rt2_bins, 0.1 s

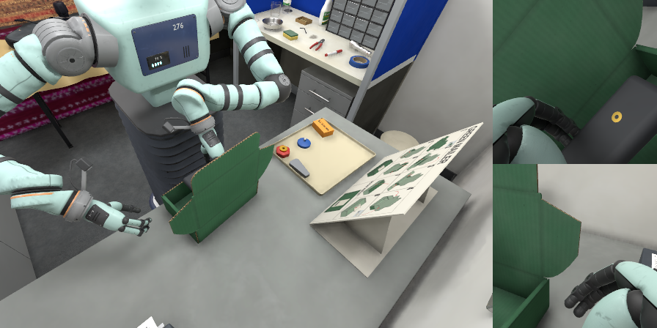R 394 -292 945, -7 64 -77, 100 10 0, 30, tips 13 18 104, 18 60 105, 3 61 105. L 374 -65 936, 0 1 -100, -100 -6 0, 46, tips 13 -8 105, 18 -67 105, 3 -67 106. Base. Camera 771 -311 1484, -48 45 -75, 65 76 3

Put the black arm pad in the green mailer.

0 128 128 128 128 128 128 160 128 128 128 128 128 128 128 128 128 129 119 119 128 128 130 155 128 128 128 128 128 128 128 128 128 128 128 128
